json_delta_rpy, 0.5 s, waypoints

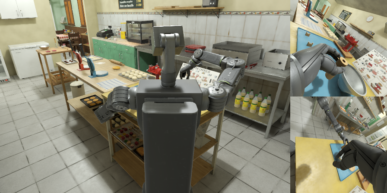R 573 -133 290, 0 0 -100, 6 100 0, 5, tips 13 27 104, 13 52 106, 5 37 62, -8 34 55, -18 33 50. L 700 175 128, 51 -84 -17, -86 -52 0, 23, tips 12 -21 104, 20 -55 105, 5 -56 105, -8 -35 48, -18 -35 43. Base. Camera -726 31 765, 90 8 -42, 8 -100 -3

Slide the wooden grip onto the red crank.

{"right": {"position": {"x": -0.2, "y": 0.1, "z": -0.4}, "thumb": {"thumb_x": 0.0, "thumb_y": -0.2, "thumb_z": 0.0}, "index": {"index_x": -0.4, "index_y": 0.0, "index_z": 0.0}, "middle": {"middle_x": 0.0, "middle_y": 0.0, "middle_z": 0.1}, "little": {"little_x": -0.6, "little_y": 0.1, "little_z": -1.1}}, "left": {"position": {"x": -3.2, "y": 15.8, "z": 6.0}, "rotation": {"roll": 3.0, "pitch": 1.0, "yaw": 1.0}, "grip": 0.10, "thumb": {"thumb_x": 1.9, "thumb_y": -22.7, "thumb_z": -7.0}, "index": {"index_x": -1.8, "index_y": 11.6, "index_z": -4.0}, "middle": {"middle_x": -0.6, "middle_y": 9.4, "middle_z": -3.2}, "ring": {"ring_x": 0.0, "ring_y": -0.2, "ring_z": -0.2}, "little": {"little_x": 0.5, "little_y": 0.8, "little_z": 0.6}}, "base": {"forward": 0.0, "left": 0.5, "turn_left": 0.0}}
